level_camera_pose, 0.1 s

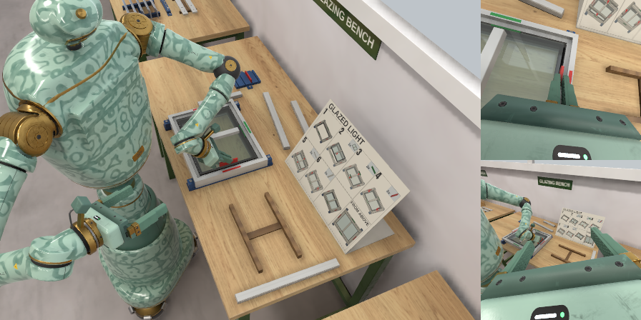R -209 707 485, 65 18 73, 75 -29 -60, 110. L -45 1076 918, 64 72 26, 37 1 -93, 5. Base. Camera 2017, 0 76 65, 100 0 0
R448677371565518573575471440110 L489769479564572526537501407005 B500500500

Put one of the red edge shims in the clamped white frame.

L489770480565572526537500407000
